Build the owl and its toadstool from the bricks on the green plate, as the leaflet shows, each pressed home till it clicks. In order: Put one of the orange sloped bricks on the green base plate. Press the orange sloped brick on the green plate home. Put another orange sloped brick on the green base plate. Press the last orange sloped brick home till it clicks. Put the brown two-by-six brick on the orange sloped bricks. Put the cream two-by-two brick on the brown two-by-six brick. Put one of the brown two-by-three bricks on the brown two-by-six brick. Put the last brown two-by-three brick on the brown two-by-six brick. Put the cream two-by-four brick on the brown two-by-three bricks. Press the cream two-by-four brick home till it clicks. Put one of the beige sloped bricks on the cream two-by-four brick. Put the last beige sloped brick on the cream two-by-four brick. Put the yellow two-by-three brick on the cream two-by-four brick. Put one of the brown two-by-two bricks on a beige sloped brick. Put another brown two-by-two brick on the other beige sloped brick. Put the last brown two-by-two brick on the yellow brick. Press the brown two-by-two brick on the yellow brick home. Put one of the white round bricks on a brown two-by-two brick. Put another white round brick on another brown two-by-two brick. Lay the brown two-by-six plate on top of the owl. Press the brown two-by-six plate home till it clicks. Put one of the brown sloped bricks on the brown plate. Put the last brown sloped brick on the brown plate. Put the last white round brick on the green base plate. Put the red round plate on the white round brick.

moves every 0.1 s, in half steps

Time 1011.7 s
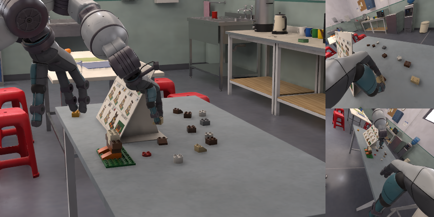C514 R440571533500600500544500590119t521486652i530630654m506630655e337566480 L491615700525596493472501404013t522465652i523419654m509444579e409512759

L413478470498578501500t503479494i503520493e435462582
L406478479498576501500e425460586
L399480485498574501500t503478493i503521493e416466586
L394480490497570502500t503476492i504523492e405484591
L397486495497566502500t503475492i504524492e395510594
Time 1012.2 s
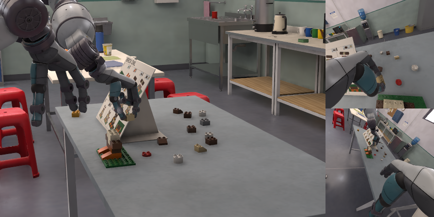C514 R440571533500600500544500590119t521486652i530630654m506630655e337566480 L465609694515597479418501443013t522465652i523419654m509444579e389503781

L411504499498556501500t503474492e408530577
L438524501498540501500e432544554
L466534501498524501500e456548535
L488524503
L498508501
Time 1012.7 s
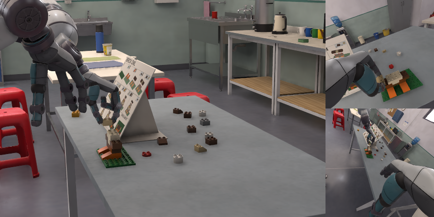C514 R440571533500600500544500590119t521486652i530630654m506630655e337566480 L450614693507597475404500472013t522465652i523419654m509444579e374513793

Lt503475492
hold
L504502500
L514504496502498499500
L517506493501498497500
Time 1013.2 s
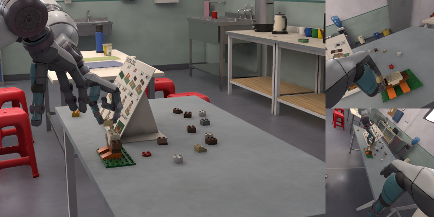C514 R440571533500600500544500590119t521486652i530630654m506630655e337566480 L450614693508597475404500472013t522465652i523419654m509444579e375513793

L510512494501498497500
L503520498
L500524500
L499524498
L501520497e509510492
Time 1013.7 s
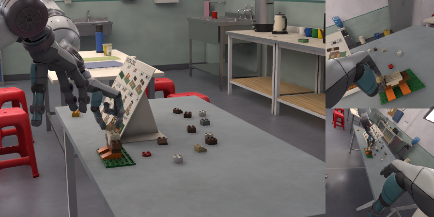C514 R440571533500600500544500590119t521486652i530630654m506630655e337566480 L452619692509597476404502471013t522465652i523419654m509444579e377517792

L501514497
L500506496
L497504495
L501502497
L504502500
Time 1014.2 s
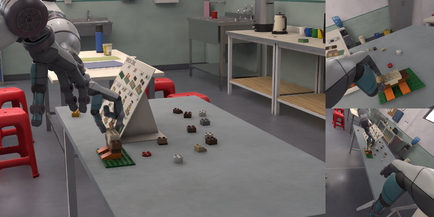C514 R440571533500600500544500590119t521486652i530630654m506630655e337566480 L452621691509597476404502471013t522465652i523419654m509444579e378518791

L503502505
L500502507t503473491i504526490
L499504503i505527490
L498508497
L498516497t504472491
